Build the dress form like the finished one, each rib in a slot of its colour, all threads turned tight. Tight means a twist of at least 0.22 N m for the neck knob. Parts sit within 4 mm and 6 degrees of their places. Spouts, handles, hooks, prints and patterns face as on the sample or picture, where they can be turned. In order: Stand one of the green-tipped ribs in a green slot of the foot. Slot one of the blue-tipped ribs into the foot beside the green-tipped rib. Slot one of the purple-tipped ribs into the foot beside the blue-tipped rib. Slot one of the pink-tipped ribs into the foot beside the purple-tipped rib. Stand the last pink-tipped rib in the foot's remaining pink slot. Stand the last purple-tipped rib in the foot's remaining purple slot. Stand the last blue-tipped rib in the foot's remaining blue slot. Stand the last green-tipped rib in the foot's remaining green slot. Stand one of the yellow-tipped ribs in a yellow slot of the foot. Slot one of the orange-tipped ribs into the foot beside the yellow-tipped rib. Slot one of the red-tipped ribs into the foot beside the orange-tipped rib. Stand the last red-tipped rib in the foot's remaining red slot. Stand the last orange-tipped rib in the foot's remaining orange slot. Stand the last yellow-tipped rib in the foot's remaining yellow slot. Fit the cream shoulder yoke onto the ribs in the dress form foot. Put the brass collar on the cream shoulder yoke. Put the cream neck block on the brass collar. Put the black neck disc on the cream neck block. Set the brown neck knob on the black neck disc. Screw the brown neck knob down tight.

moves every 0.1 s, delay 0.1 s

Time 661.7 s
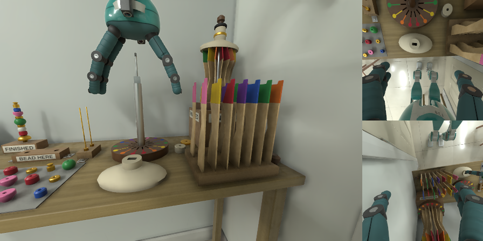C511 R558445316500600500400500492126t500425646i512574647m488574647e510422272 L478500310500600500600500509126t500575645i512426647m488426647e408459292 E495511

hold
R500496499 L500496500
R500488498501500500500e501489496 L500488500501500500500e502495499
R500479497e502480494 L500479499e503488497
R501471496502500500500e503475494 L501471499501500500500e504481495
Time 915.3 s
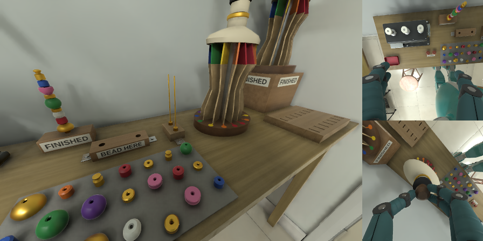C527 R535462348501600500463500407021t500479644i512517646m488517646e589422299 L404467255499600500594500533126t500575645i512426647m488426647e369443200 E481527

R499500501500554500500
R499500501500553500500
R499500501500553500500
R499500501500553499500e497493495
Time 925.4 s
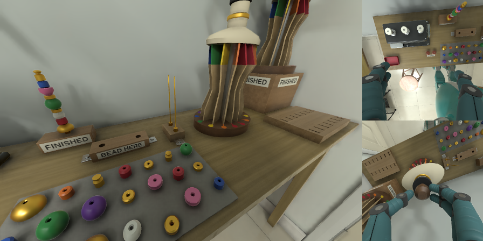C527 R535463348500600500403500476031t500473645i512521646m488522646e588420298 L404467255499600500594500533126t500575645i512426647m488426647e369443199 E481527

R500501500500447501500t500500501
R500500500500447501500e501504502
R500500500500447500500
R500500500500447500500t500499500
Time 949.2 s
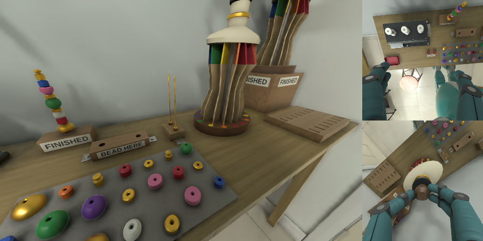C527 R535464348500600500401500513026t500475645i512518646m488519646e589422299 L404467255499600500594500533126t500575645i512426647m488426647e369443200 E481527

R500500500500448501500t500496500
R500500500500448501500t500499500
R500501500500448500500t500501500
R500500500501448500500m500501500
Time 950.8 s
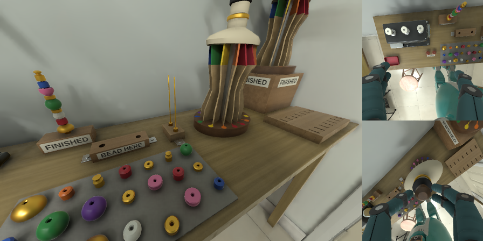C527 R535464348500600500598500481036t500473645i512526646m488526647e590430303 L404467255499600500594500533126t500575645i512426647m488426647e369443199 E481527

R500500500500449500500e500503501
R500500500500448500500
R500500500500451501500
R500500500500470501500
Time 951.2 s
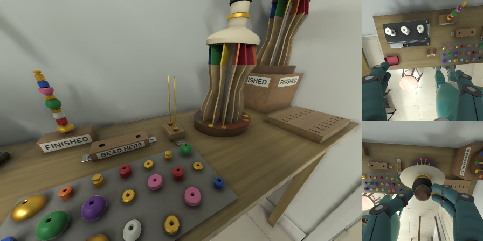C527 R535464348500600500584500555036t500473645i512526646m488526647e590432304 L404467255499600500594501533126t500575645i512426647m488426647e369443199 E481527

R500500500500489500500
hold
hold
R500499500500502500500t500504500i500496500m500496500
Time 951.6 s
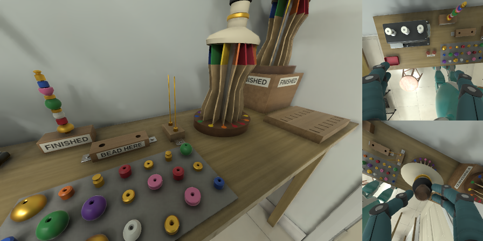C527 R535464348500600500558500581036t500473645i512526646m488526647e590433305 L404467255499600500594500533126t500575645i512426647m488426647e369443199 E481527

Rm500495500
R500499500500502500500t500504500i500496500m500495500
R500500500500503500500t500504500i500496500m500495500
R500500500500504500500t500504500i500496500m500495500
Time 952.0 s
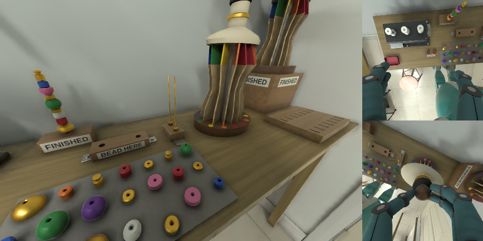C527 R535464348500600500559500580030t500476645i512523646m488523647e590433305 L404467255499600500594500533126t500575645i512426647m488426647e369443199 E481527

R500500500500505500500t500499500i500496500m500495500
R500500500500509500500i500496500m500501500
R500500500500516500500t500513496i500492498m500491497
R500500500500526500500t500527489i500484494m500481493e501495497
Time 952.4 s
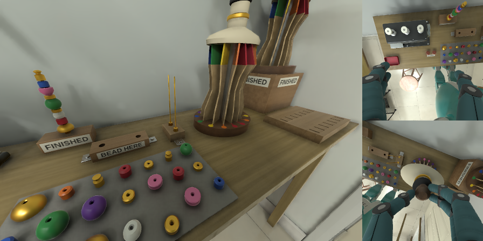C527 R535464348500600500567500574026t500476646i512519647m488520647e590432305 L404467255499600500594500533126t500575645i512426647m488426647e369443199 E481527

R500500500500532500500t500528488i500481492m500478491
R500500500500522500500t500525488i500482492
R501500500500509500500t500527487i500480491m500476490
Rt500530484i500478489m500474488
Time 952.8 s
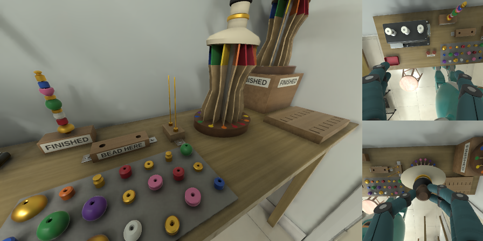C527 R535464348499600500589501546021t500480645i512517646m488519647e590431304 L404467255499600500594500533126t500575645i512426647m488426647e370443199 E481527

Rt500531483i500477489m500473487
R501499500500504500500
R501499500500520500500m500473488
R500499500500537499500
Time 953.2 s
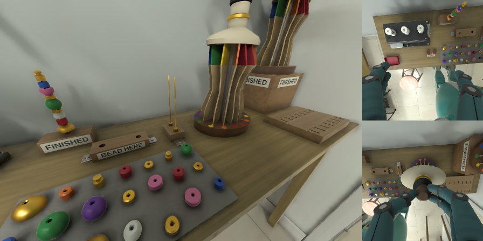C527 R535464348499600500590500543021t500480645i512517646m488519646e590431304 L404467255499600500594500533126t500575645i512426647m488426647e370443199 E481527

R500499500500546499500
R501499499500545500500e500493496
R501499498500529500500
R500499496i500481491m500470487
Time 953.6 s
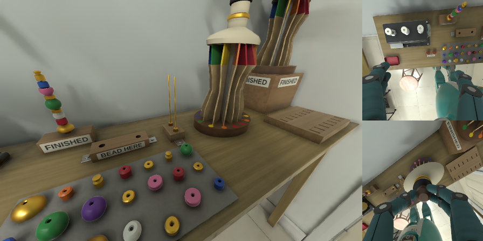C527 R535464348500600501599500486020t500481644i512515645m488520646e590430303 L404467255499600500594501533126t500575645i512426647m488426647e369443199 E481527

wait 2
Rt500524489i500487494m500477491
Rt500508497i500496498m500492498
Rt500499500i500501500m500501500
Rt500498500i500502500m500502500
Rt500497500i500503500m500503500
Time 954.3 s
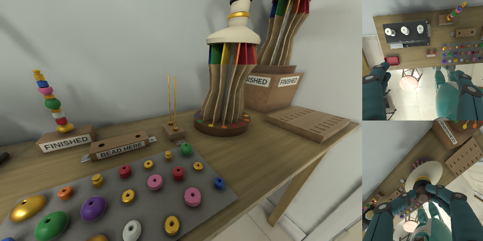C527 R535464349500600501597500477021t500479645i512514645m488521647e590429303 L404467255499600500594500533126t500575645i512426647m488426647e369443199 E481527

Rt500497500i500503500m500504500
Rt500494500i500510500m500505500
Rt500493500i500512501m500504500
Rt500497501i500511501
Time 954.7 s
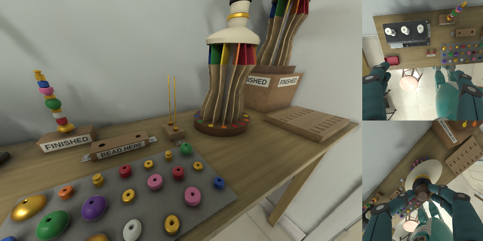C527 R535464348500600501597500476031t500474645i512520646m488525647e590429303 L404467255499600500594500533126t500575645i512426647m488426647e369443199 E481527

Ri500504501
Rt500501500
hold
Ri500499500
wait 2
R500500500500501500500t500505500i500495500m500495500
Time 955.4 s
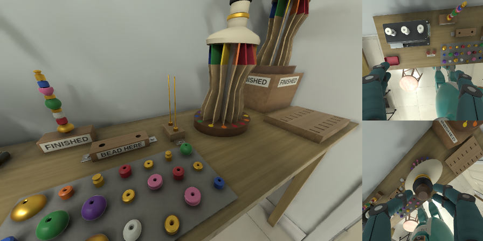C527 R535464348500600501597500477040t500471645i512528647m488528647e590429303 L404467255499600500594500533126t500575645i512426647m488426647e369443199 E481527

R500500501500502500500
R500500501500503500500i500495500m500495500
R500500500500503500500t500504500i500495500m500494500
R500500500500503500500t500504500i500495500m500495500
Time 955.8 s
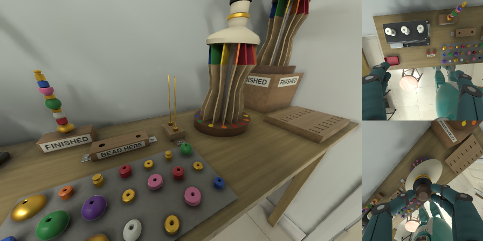C527 R535464348500600501596500473030t500476645i512524647m488523647e590429303 L404467255499600500594500533126t500575645i512426647m488426647e369443199 E481527

R500499500500505500500t500504500i500495500m500494500
R500500500500510500500t500499500i500495500m500499500
R500500500500516500500t500501500i500499500m500498499
R499500500500529500500t500514495i500491497m500488496
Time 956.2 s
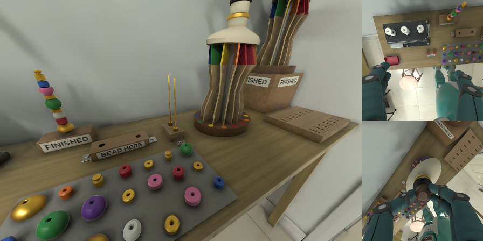C527 R535464348500600501593500462026t500477646i512519647m488521647e590429303 L404467255499600500594500533126t500575645i512426647m488426647e369443199 E481527

R499500500500538500500t500526489i500483493m500479492
R499500500500527500500t500530485i500478490m500476490
R499499499500511500500t500531484i500476489m500473488
Rt500531483i500476489m500472487
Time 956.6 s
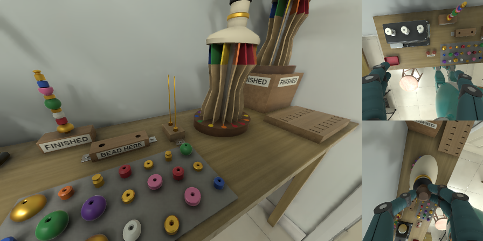C527 R535464348500600500570500429021t500480645i512518646m488520647e590428302 L404467255499600500594500533126t500575645i512426647m488426647e369443199 E481527

hold
R499499499500504500500
R499499499500522500500
R499499500500538500500
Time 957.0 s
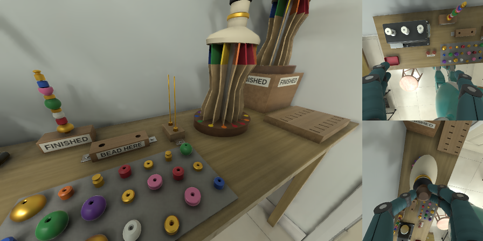C527 R535464348501600500566500425021t500481645i512517646m488519647e590428302 L404467255499600500594501533126t500575645i512426647m488426647e369443199 E481527

R499499500500529500500e499495497
R497499499500512501500
Ri500481491m500469486
hold
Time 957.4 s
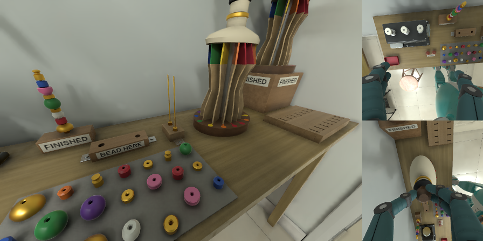C527 R535464348500600500538500408019t500481644i512514645m488521647e590427302 L404467255499600500594501533126t500575645i512426647m488426647e369443199 E481527

Rt500523489i500486494m500476491
Rt500508497i500495498m500491498
Rt500499500i500501500m500501500
R495499498500500500500t500498500i500502500m500502500
Rt500497500i500503500m500503500
Rt500497500i500503500m500503500
Rt500497500i500501499
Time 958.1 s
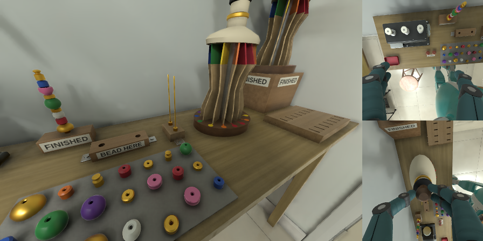C527 R535464348500600500538500407026t500478645i512519646m488524647e590427302 L404467255499600500594501533126t500575645i512426647m488426647e369443199 E481527

Rt500498500
Rt500500499
Rt500501500
R500499500i500498499
hold
Ri500497499
hold
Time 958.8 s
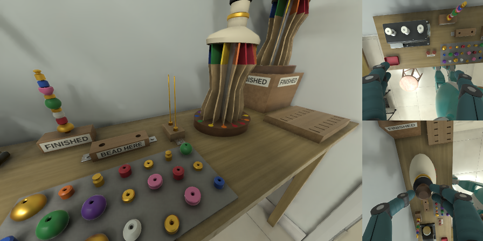C527 R535464348500600500538500407030t500476644i512521646m488526647e590427302 L404467255499600500594500533126t500575645i512426647m488426647e369443200 E481527

R500500499
Ri500497499
hold
Rt500502501i500502501m500495499
Rt500503501i500503501m500494499
hold
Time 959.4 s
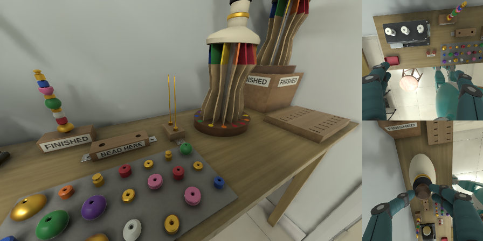C527 R535463348500600500538500407029t500476645i512521645m488525647e590427302 L404467255499600500594500533126t500575645i512426647m488426647e369443199 E481527

Rt500498500m500495500
R500500500t500498500m500496501
Rm500496500
Rt500508498i500497499m500496498
Rt500520493i500487497m500488495
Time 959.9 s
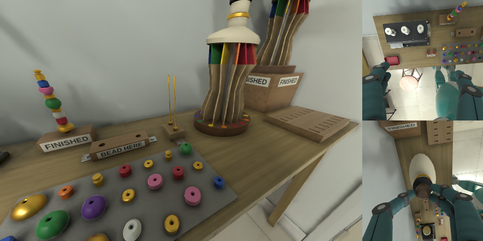C527 R535463348500600500538500407028t500476646i512523646m488519647e590427302 L404467255499600500594500533126t500575645i512426647m488426647e369443200 E481527

Rt500530486i500479492m500479490
Rt500523490i500484495m500482493
Rt500523489i500483494m500481492
R501499500500501500500t500523490
R500499500500502500500m500481493
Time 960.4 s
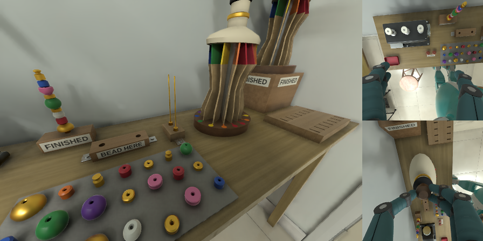C527 R535464348500600500538500407022t500480645i512520645m488518646e590427302 L404467255499600500594500533126t500575645i512426647m488426647e369443199 E481527

R500499500500505500500
R501499500500507500500t500526488i500481493m500479491
R501500500500509500500t500529485i500478491m500476489
R501500500500510500500t500532483i500476490m500474488
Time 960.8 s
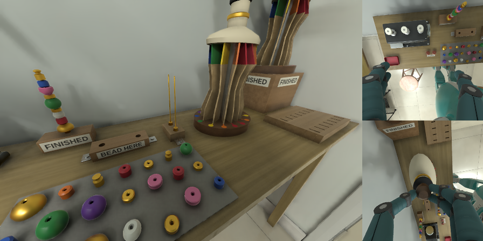C527 R534464348500600500532500405021t500480645i512520645m488518646e589427302 L404467255499600500594500533126t500575645i512426647m488426647e369443199 E481527

R501499500500507500500
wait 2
Rt500524488i500481493m500481492
Rt500509497i500493498m500493498
Rt500499500i500501500m500501500
Rt500498500i500502500m500502500
